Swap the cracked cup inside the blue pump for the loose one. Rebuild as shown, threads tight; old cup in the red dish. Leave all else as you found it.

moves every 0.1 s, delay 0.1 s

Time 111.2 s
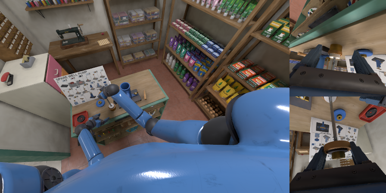C558 R418656353440571537448500415067e513639285 L410706325526571566407500537086e447652228

R501502500 L501499500
R501506500
R501510500
R500511499
R500511499
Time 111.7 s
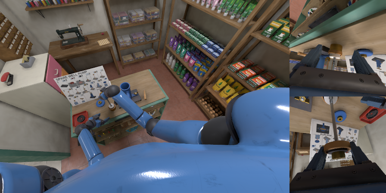C558 R418659353440571537448500415067e514640284 L410706325526571566407500536086e447652228

R501512499
R501512499
R501511499
R500510499
R500508499
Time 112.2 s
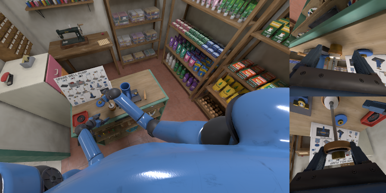C558 R419666353440571537448500415067e515641283 L410706325526571566407500536086e447652228

R500503499
hold
R501499500
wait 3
R500505499
R500514499
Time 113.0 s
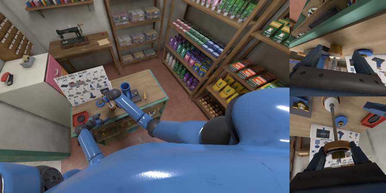C558 R419668353440571537448500415067e516641283 L410706325526571566407500537086e447652228

R500525499
R501533500
R501538500
R501539499
R501538499
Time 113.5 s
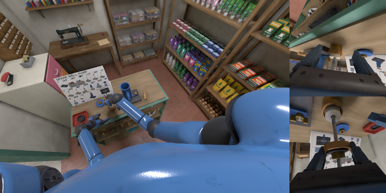C558 R418683353440571537448500415067e517641282 L410706325526571566407500536086e447652228

R501537499
R501531500
R501524500
R501516499
R501509499
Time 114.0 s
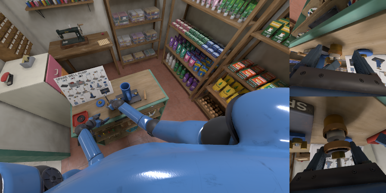C558 R418702353440571537448500415067e515640284 L410706325526571566407500536086e447652228

R500503499
hold
R501500500
hold
R500500500500500500515
